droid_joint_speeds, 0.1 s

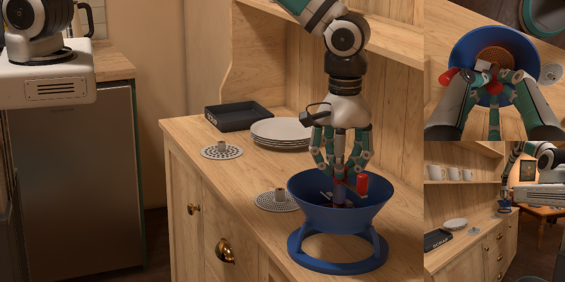R joints 33 52 74 0 54 -97, 606 -359 172, -1 0 -100, 44 90 0, 24, tips 0 -21 146, 20 -6 147, 11 16 146, -11 16 146, -19 -6 147. Torso joints 859. Base. Camera 162 -1490 666, 16 93 -34, 98 -18 -3

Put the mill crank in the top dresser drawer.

[0.00, -0.05, -0.04, 0.00, 0.10, 0.00, 0.94, 0.000, 0.000, 0.000, 0.000, 0.000, 0.000, 0.000, 0.000, 0.000, 0.000, 0.000, 0.000, 0.000, 0.000, 0.000, 0.000, 0.000, 0.000, 0.00]
